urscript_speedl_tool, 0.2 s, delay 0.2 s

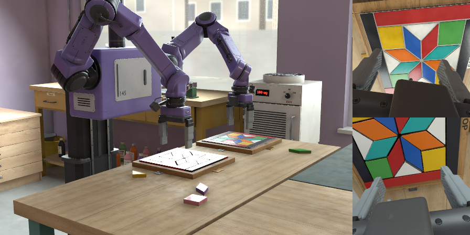R -4 355 1549, 0 100 0, 79 0 -61, 94. L 249 354 1861, 0 100 0, -60 0 80, 94. Base. Camera 445, 0 17 99, 100 1 0

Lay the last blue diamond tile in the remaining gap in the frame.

speedl(in_tool([-0.204, 0.052, -0.052, 0.00, 0.00, 0.00]), a=5) # right
rq_move(0) # right
speedl(in_tool([0.000, 0.000, 0.000, 0.00, 0.00, 0.00]), a=5) # left
rq_move(0) # left
set_base([0.000, 0.000, 0.00])
